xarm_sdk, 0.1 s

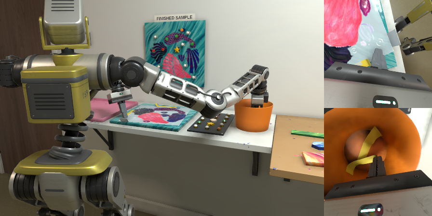R 325 -712 52, 31 -6 -95, 93 -20 31, 1. L 380 -103 31, -23 -25 -94, -66 75 -5, 0. Base. Camera -869 -394 416, 96 8 -27, 8 -100 -2
right.set_servo_cartesian([324.6, -711.6, 51.8, 161.7, -0.3, 78.0])
right.set_gripper_position(11)
left.set_servo_cartesian([379.8, -103.3, 31.5, -177.2, -19.8, -139.9])
left.set_gripper_position(0)
base.move(0.0, 0.0, 0.0)

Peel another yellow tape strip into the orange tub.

right.set_servo_cartesian([333.2, -713.7, 29.6, 161.5, -0.3, 77.9])
right.set_gripper_position(3)
left.set_servo_cartesian([379.0, -102.7, 27.1, -177.5, -19.8, -139.8])
